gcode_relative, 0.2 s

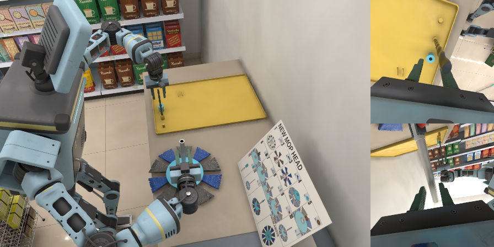R 508 -128 192, -1 100 -4, -100 -1 0, 34. L 414 306 125, 0 -1 -100, -100 -10 0, 44. Base. Camera 507 -802 1073, 2 69 -73, 100 -8 -5

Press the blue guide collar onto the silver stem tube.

T2 G91 G1 X1.4 Y11.1 Z-43.6 A0.3 B0.0 C12.3 S43.6
